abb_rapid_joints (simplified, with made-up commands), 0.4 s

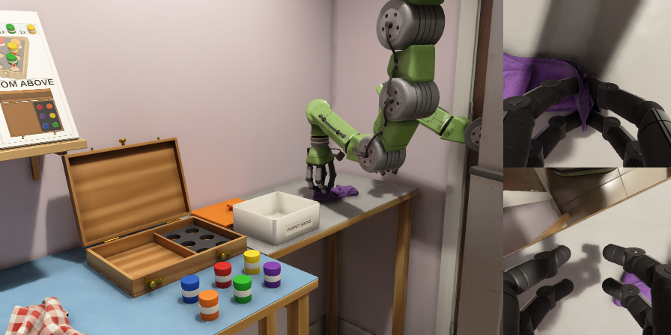R joints -29 -13 42 89 110 160 53, 399 -21 100, 0 0 -100, 8 100 0, 29, tips 18 -22 147, 18 22 146, -18 23 146, -18 -22 146. L joints 0 -3 22 91 128 141 56, 465 187 46, 2 -5 -100, -34 94 -6, 1, tips 19 4 146, 18 -12 146, -18 -10 147, -18 6 147. Torso joints 732. Base. Camera -759 970 473, 89 -39 -24, -41 -91 -3
T_ROB_R: MoveAbsJ [-28.9,-13.0,41.6,88.7,109.6,159.9,52.8], v10, fine, tool0;
T_ROB_R: g_MoveTo 28.7;
T_ROB_R: Set_thumb [18.4,-22.2,146.5];
T_ROB_R: Set_index [18.4,22.5,146.4];
T_ROB_R: Set_middle [-18.4,22.6,146.5];
T_ROB_R: Set_ring [-18.4,-21.9,146.5];
T_ROB_L: MoveAbsJ [0.4,-3.1,22.5,91.2,128.4,141.0,56.2], v10, fine, tool0;
T_ROB_L: g_MoveTo 0.5;
T_ROB_L: Set_thumb [18.9,4.1,146.5];
T_ROB_L: Set_index [18.4,-12.4,146.0];
T_ROB_L: Set_middle [-18.4,-9.6,146.5];
T_ROB_L: Set_ring [-18.4,6.1,147.3];
Set_torso [732.1];
Set_base [0.0,0.0,0.0];

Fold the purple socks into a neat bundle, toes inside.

T_ROB_R: MoveAbsJ [-22.3,-36.9,49.2,105.6,107.0,162.5,43.8], v300, fine, tool0;
T_ROB_R: Set_thumb [18.3,-22.0,146.5];
T_ROB_R: Set_index [18.4,22.9,146.9];
T_ROB_R: Set_middle [-18.4,22.2,146.4];
T_ROB_R: Set_ring [-18.4,-22.1,146.5];
T_ROB_L: MoveAbsJ [-8.7,-2.5,31.2,86.4,118.0,152.9,45.1], v200, fine, tool0;
T_ROB_L: g_MoveTo 0.0;
T_ROB_L: Set_thumb [18.7,-22.8,129.0];
T_ROB_L: Set_index [18.4,24.8,122.3];
T_ROB_L: Set_middle [-18.4,28.2,121.9];
T_ROB_L: Set_ring [-18.4,-31.5,119.8];
